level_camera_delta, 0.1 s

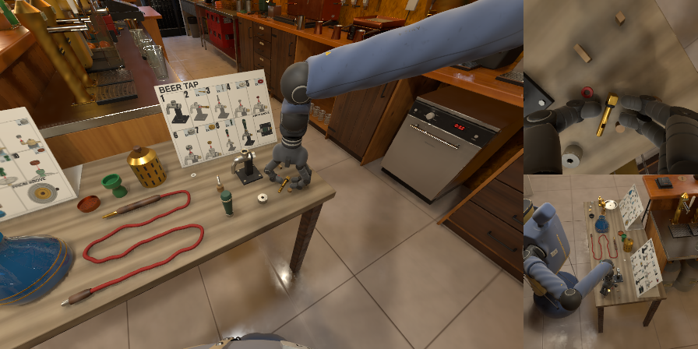R 88 536 492, 0 100 0, 96 0 -26, 26, tips 0 -25 159, 15 23 160, -15 23 160. Head 2 45. Camera 538, 0 71 71, 100 0 0

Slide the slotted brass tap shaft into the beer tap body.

R500500500500500500498t500503500i500497500m500497500
